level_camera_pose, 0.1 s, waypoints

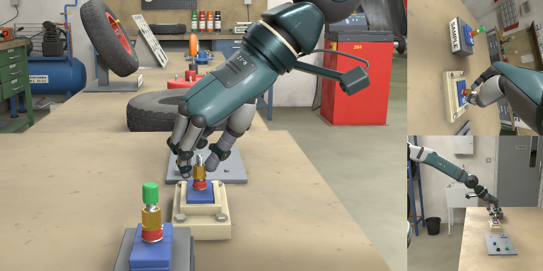R -6 174 506, -25 91 34, -81 0 -58, 8, tips 15 30 125, 16 63 126, 6 43 74. Camera 240, 0 26 96, 100 1 0
R499543377475591534419500442008t500500500i500500500m500500500

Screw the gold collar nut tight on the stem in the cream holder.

R499543377469588537422500437000t500506500i500492500
